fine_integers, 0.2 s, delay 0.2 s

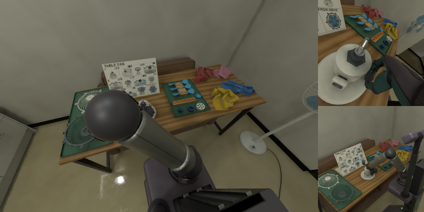R 433 88 65, 10 2 -99, 15 -99 0, 21, tips 15 28 124, 23 64 126, 6 64 125, -10 43 56, -22 42 51. Base. Camera 13 133 706, 59 -18 -79, -30 -95 0
43344,8794,6474,-31203,-2421,-1584,2103,1525,2795,12406,2342,6409,12568,616,6388,12495,-997,4293,5576,-2203,4217,5055,0,0,0

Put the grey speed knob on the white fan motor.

43338,8599,6414,-31204,-2427,-1582,639,1609,3918,12128,2251,5831,12424,599,5841,12314,-1009,4316,5567,-2167,4218,5045,-9,-16,1
